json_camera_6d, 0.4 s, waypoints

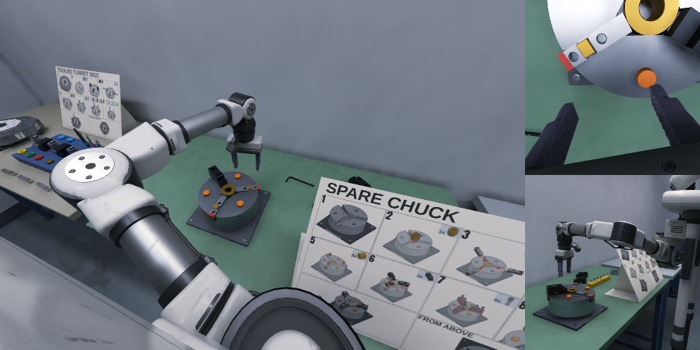R -59 -35 656, 0 72 70, -99 -11 11, 72. Base. Camera 613, 0 -72 -70
{"arm": {"position": [-0.059, -0.035, 0.656], "rotation": [-0.150, 0.687, -0.711, -0.989, -0.106, 0.106], "gripper": 0.072}, "base": [0.000, 0.000, 0.000]}

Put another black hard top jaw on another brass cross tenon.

{"arm": {"position": [0.059, -0.015, 0.679], "rotation": [-0.843, 0.373, -0.387, -0.538, -0.589, 0.603], "gripper": 0.072}, "base": [0.000, 0.000, 0.000]}
